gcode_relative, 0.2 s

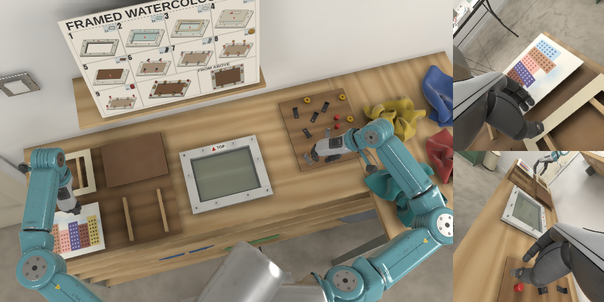R 478 -358 919, 0 1 -100, 35 94 0, 7, tips 15 31 125, 15 62 125, 6 44 74. L 563 413 889, 31 0 -95, 95 0 31, 32, tips 15 -23 124, 21 -71 125, 4 -70 126. Base. Camera 121 37 2159, 35 -9 -93, -25 -97 0

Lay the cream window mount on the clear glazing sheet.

T2 G91 G1 X0.0 Y0.0 Z0.0 A0.0 B0.0 C0.0 S32.2
M100 (base) 19.6 30.2 0.0
